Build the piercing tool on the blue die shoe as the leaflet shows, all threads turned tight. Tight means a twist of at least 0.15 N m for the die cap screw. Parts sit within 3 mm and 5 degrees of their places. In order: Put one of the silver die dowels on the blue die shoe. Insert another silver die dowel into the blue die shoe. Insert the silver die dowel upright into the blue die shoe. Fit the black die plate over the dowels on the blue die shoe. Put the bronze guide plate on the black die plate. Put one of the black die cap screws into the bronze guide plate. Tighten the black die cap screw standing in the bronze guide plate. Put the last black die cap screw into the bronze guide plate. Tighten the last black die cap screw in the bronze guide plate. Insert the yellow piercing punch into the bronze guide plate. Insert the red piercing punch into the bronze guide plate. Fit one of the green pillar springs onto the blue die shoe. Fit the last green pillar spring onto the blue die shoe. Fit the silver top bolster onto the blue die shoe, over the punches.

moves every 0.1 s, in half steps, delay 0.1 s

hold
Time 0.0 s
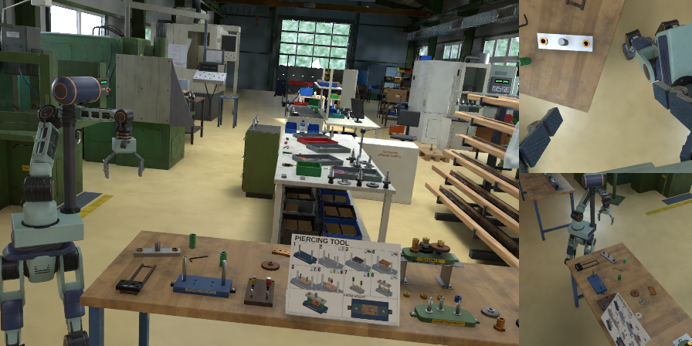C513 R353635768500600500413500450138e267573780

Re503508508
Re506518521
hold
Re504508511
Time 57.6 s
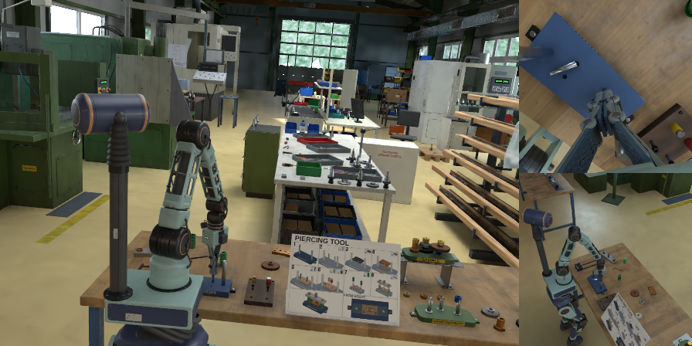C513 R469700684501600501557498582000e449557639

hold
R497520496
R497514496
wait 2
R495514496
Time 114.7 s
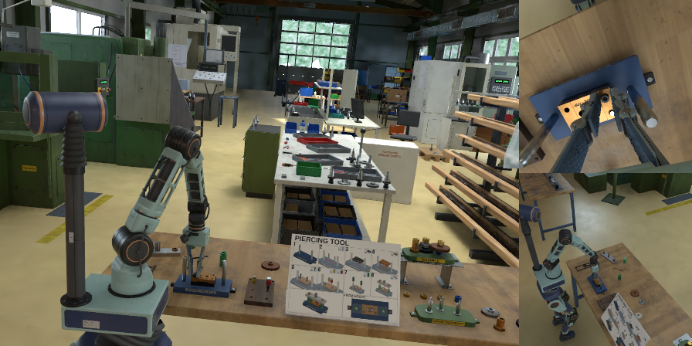C513 R450700677500600501402500518019e444562622

hold
hold
R498500499500500500500
hold
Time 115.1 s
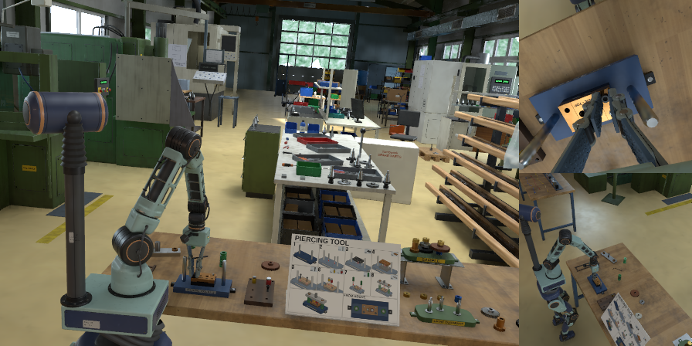C513 R451700677500600501402500519012e444562622

R500500500500528500496e506502496
R500500500500572500500
R498500499500600500500
R498500499500608500500
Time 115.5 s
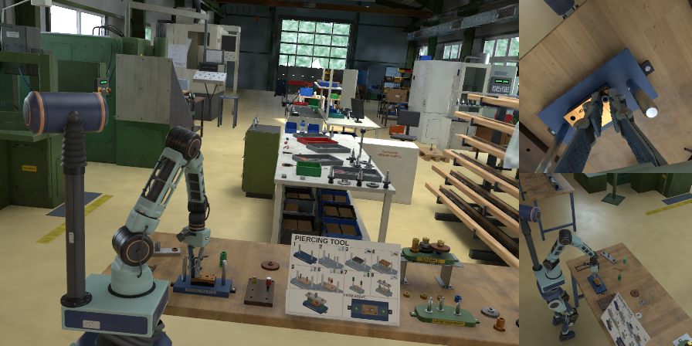C513 R451700677500600501414500552012e444562622

R498500499500608500500
R498500499500608500500
R498500499500608500500
R498500499500608500500
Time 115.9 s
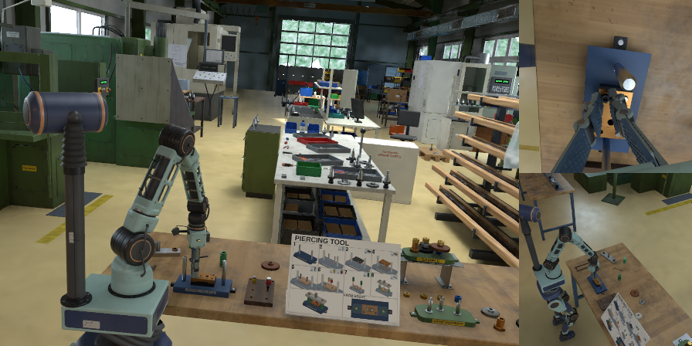C513 R451700677500600501479499598012e438561624

R497500501500608500500
R497498501500608500500
R499498502500608500500
R499498502500608500500
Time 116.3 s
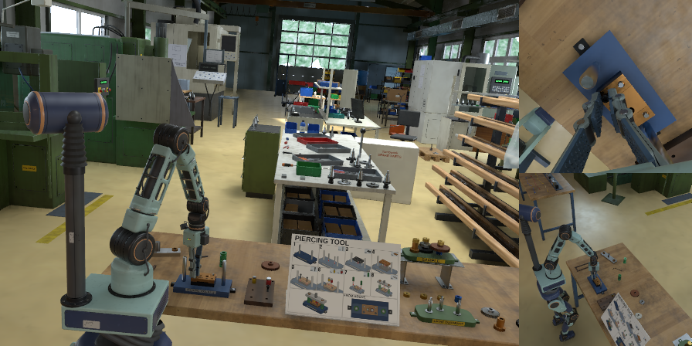C513 R451700677500600501557500582012e433560627

R499498502500606500500
R499498502500606500500
R499498502500608500500
R499498502501608498500
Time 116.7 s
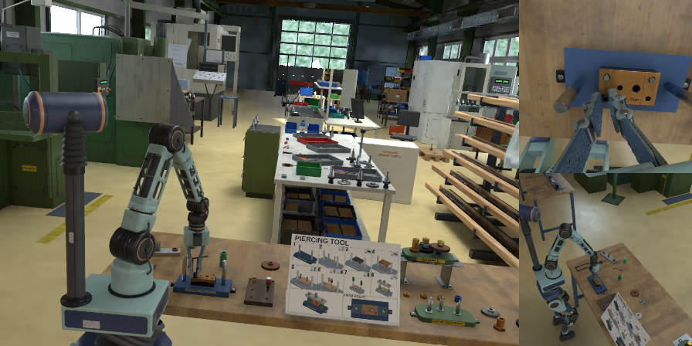C513 R451700677500600500599500515012e429560629

R500498500501610498500
R500498500500608500500
R500498500500606500500
R502498501501608498500
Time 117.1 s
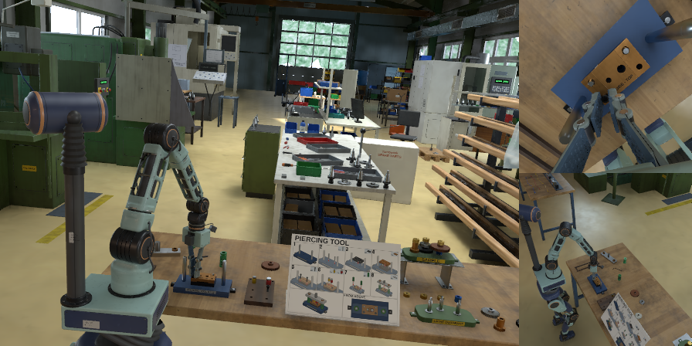C513 R450700677500600500579500438012e424560631

R502498501501608498500
R502498501501608498500
R502498501501610498500
R502498501501608498500
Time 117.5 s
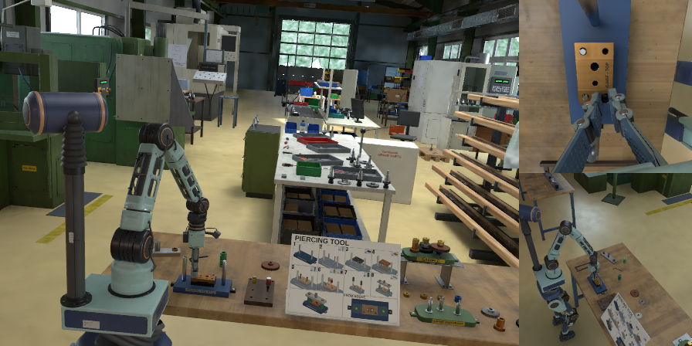C513 R450700677500600500508500400012e419561634

R502498501501606498500
R502498501501608498500
R503498499501610498500
R503496499501608498500
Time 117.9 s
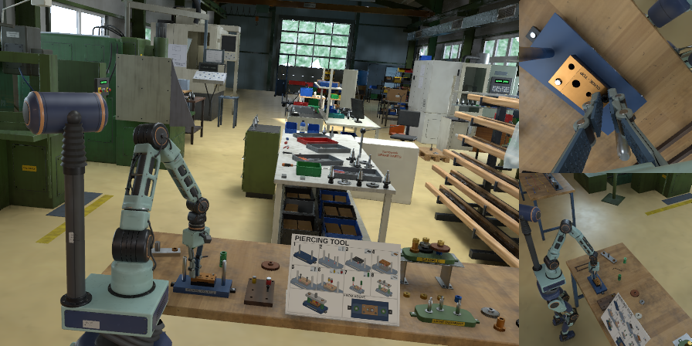C513 R450700677500600500434500425012e414562636

R503496499501608498500
R501496498501608498500
R501496498501608498500
R501496498501608498500
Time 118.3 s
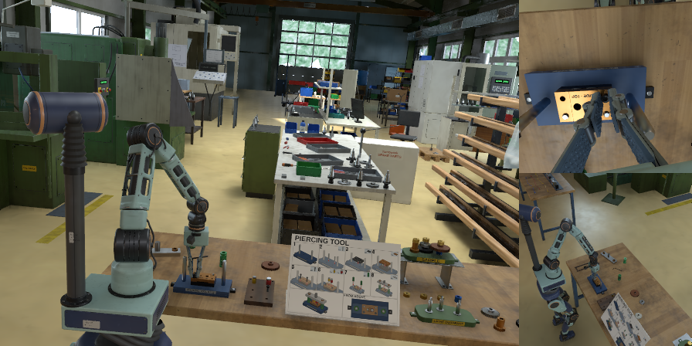C513 R450700677500600501400500497012e408563639

R500496500500608500500
R500496500500608500500
R500496500500580500500e460516518
R500494500501534498500
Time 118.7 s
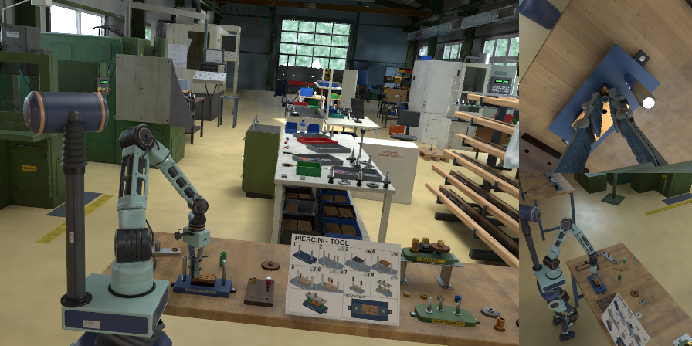C513 R450701677499600501428499569012e401566644

hold
R500494500500500500500
hold
R500500500
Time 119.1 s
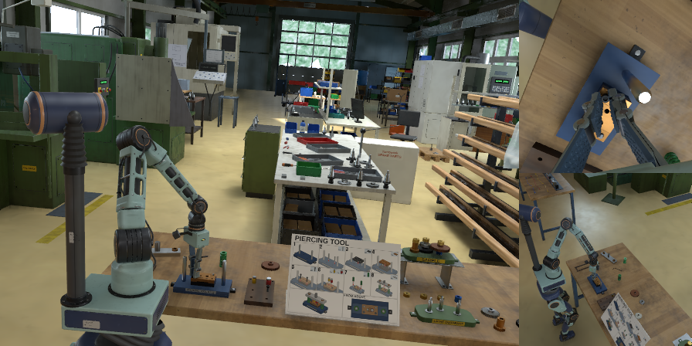C513 R450701677500600501434499575012e398568645

hold
hold
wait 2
R500500500500500500510
R500500500500500500507
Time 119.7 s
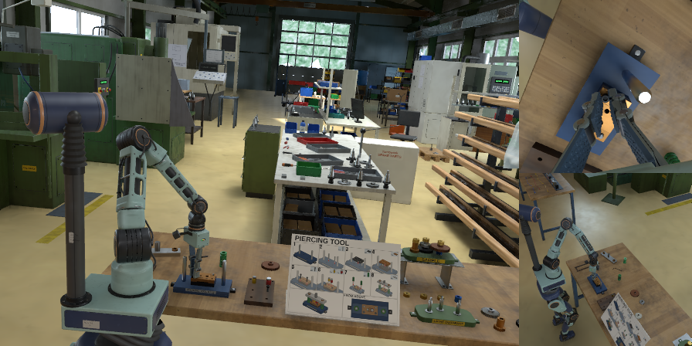C513 R450701677500600501434499575012e398568645

hold
hold
R500498500500494500500
R500496500500478500500
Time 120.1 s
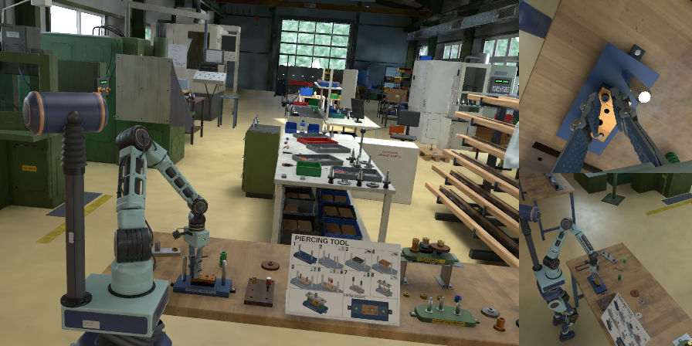C513 R450701677500600501434499575019e398568645

R500496500500452500500
R501500498498420499500
R501500498498398499500
R500500500500392500500
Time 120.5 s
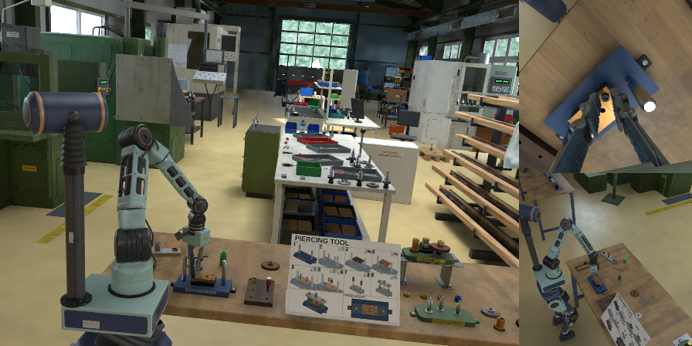C513 R450700677500600501411500547019e401566643

R500500500499392502500
R500500500499390502500
R500500500500390500500
R500500500500390500500
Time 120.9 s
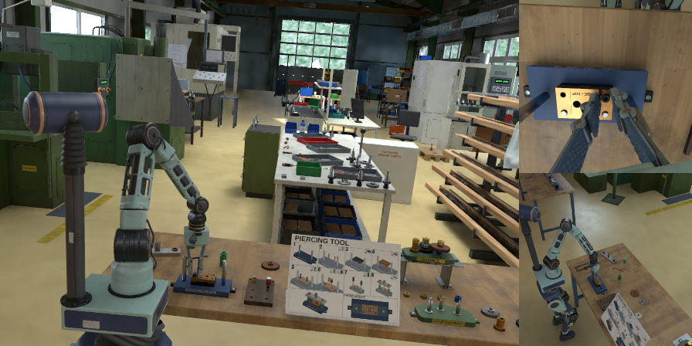C513 R450700677500600500406500467019e409563639

R498500499500390500500
R500500500500388500500
R500500500498390499500
R500500500497390501500
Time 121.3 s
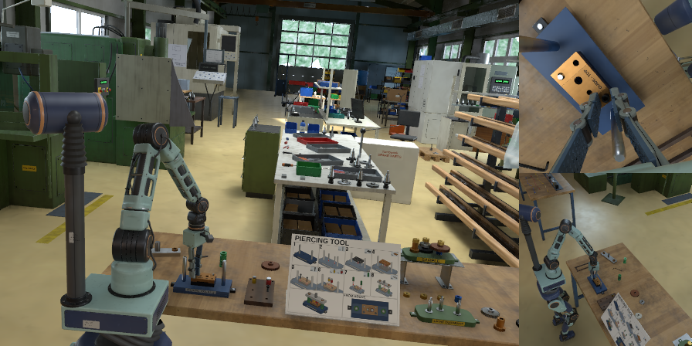C513 R450700677500600501461501408019e415561635

R500500500499392502500
R500500500499390502500
R500500500500390500500
R500500500500392500500
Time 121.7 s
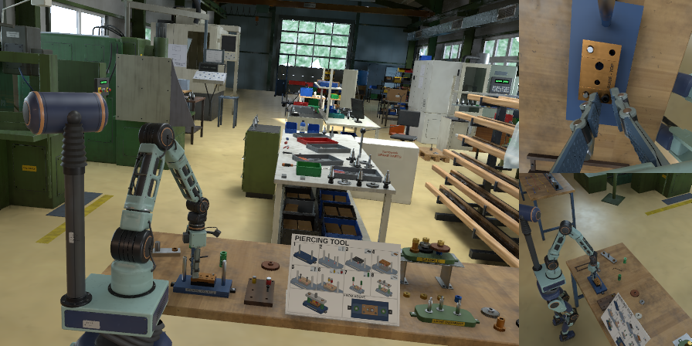C513 R450700677500600500543500410019e420560633

R500500500500390500500
R500500500500390500500
R500500500499390502500
R500500500499390502500
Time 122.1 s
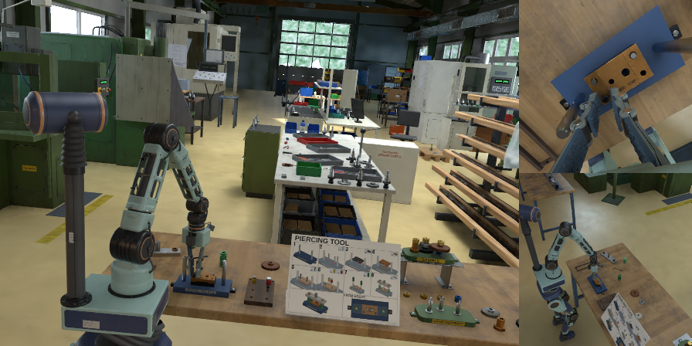C513 R450700677500600501596500471019e425560631

R500502500500388500500
R500500500500390500500
R500500500500392500500
R500500500500390500500
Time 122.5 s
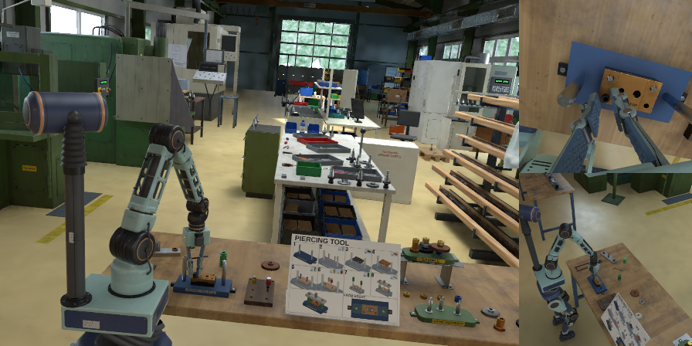C513 R450700677500600501586500551019e430560629

R500500500500390500500
R500500500500392500500
R500500500500390500500
R500500500500388500500
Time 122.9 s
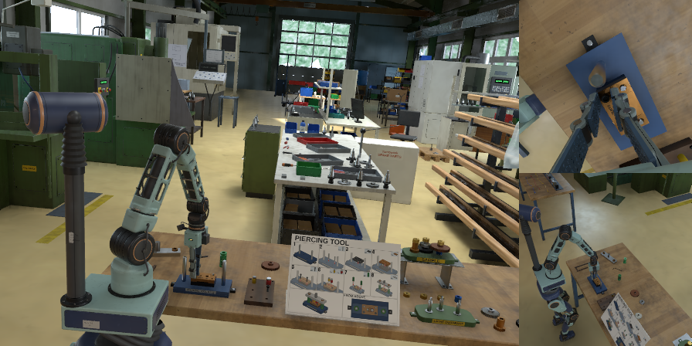C513 R451700677500600501521499598019e434560626

R500502500500392500500
R500502500500390500500
R500500500500390500500
R498500499500390500500
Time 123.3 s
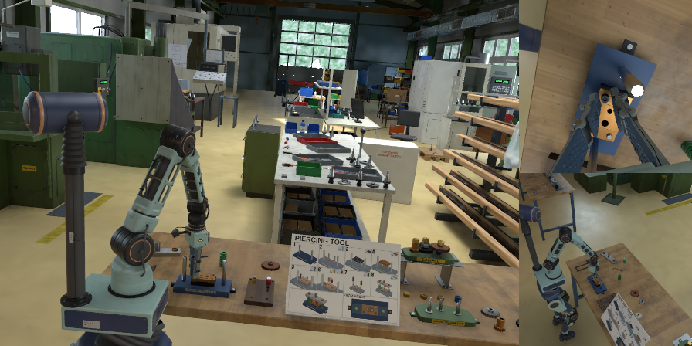C513 R451700677500600501442499581019e439561624

R500500500500412500500
R500500500500454500500
hold
hold
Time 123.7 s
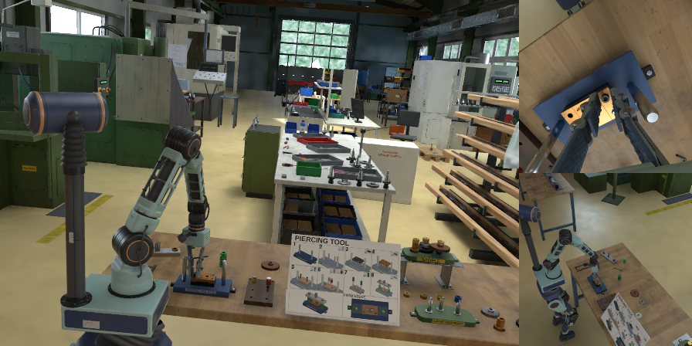C513 R451700677500600501405500532019e444562622

R500500500500500500489
hold
hold
hold
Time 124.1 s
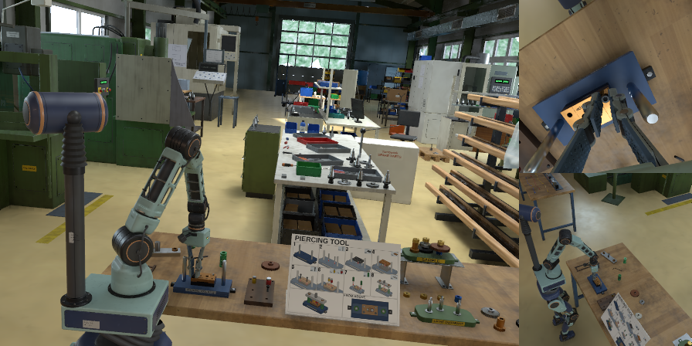C513 R451700677500600501405500532012e444562622

hold
hold
R499500502500520500500
R499500502500562500500
R500500500500594500500
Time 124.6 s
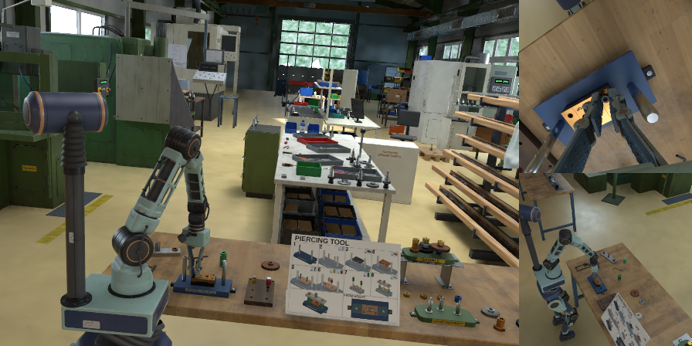C513 R451700677500600501407500537012e443562622

R500500500500604500500
R500500500500606500500
R500500500500606500500
R500500500500606500500
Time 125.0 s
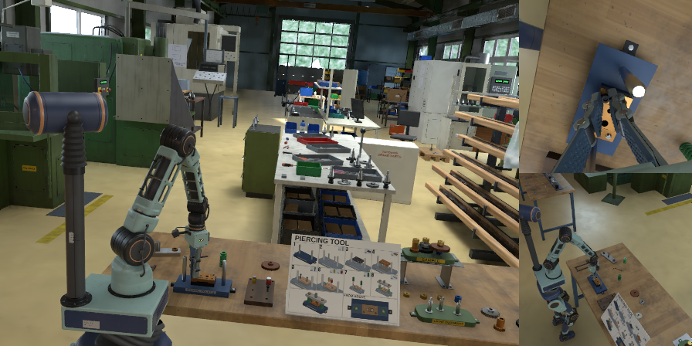C513 R451700677500600501457500590012e438561625

R500500500500606500500
R500500500500604500500
R500498500500606500500
R500498500500606500500
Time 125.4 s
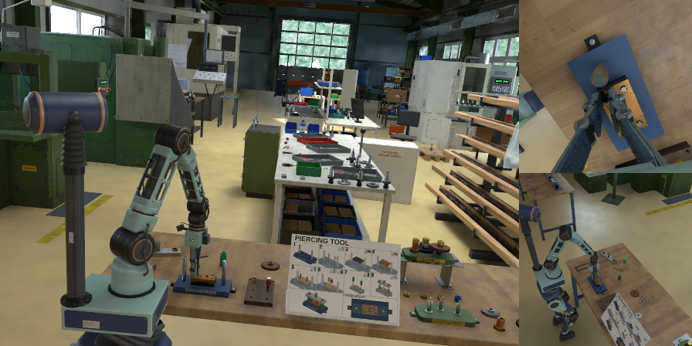C513 R451700677500600501535500594012e434560627

R500498500501604498500
R500498500501604498500
R500498500500606500500
R500498500500608500500
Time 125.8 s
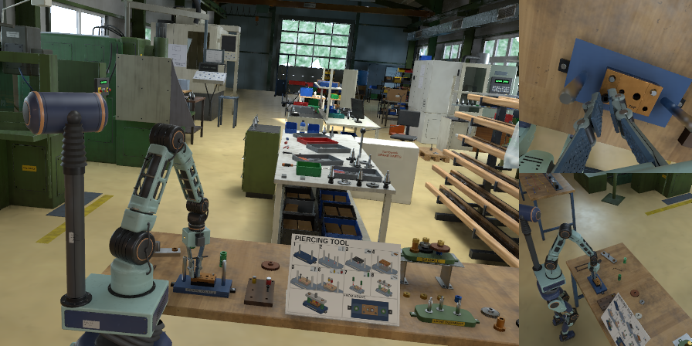C513 R450700677500600501592500540012e429560629

R500498500500606500500
R500498500500606500500
R500498500500606500500
R500498500500606500500
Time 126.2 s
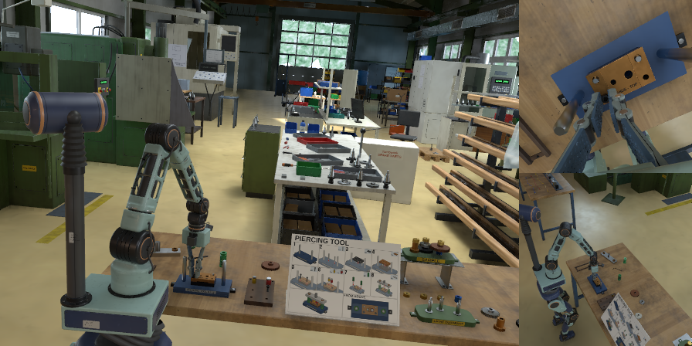C513 R450700677500600501592501462012e425560631

R500498500501606498500
R500498500501606498500
R500498500500604500500
R500498500500604500500
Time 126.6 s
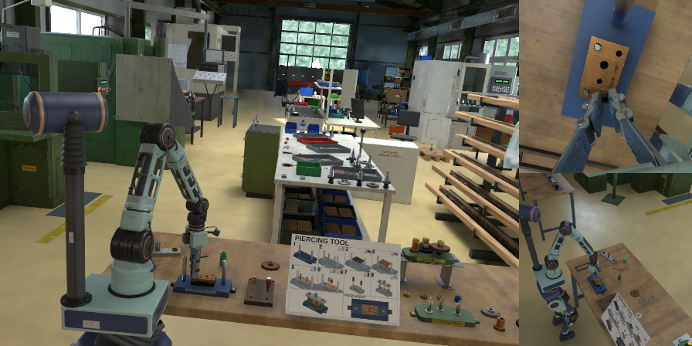C513 R450700677500600501537501407012e420561633

R500496500500606500500
R500496500501606498500
R500496500501606498500
R500496500501606498500
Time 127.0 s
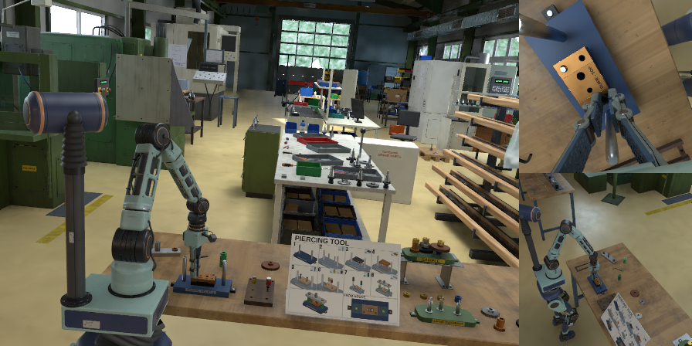C513 R450701677500600501459500409012e415561636

R502496501500604500500
R502496501500604500500
R500496500501606498500
R500496500501608498500
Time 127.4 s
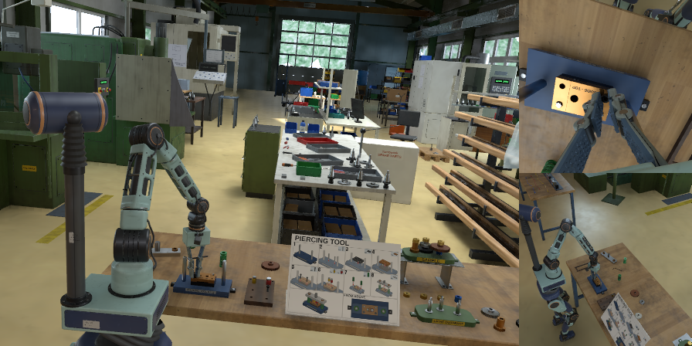C513 R450701677499600500406499465012e409563639

R500496500501606498500e472508511
R500494500501606498500
R500494500501604498500
R502494501500586500500e462518519
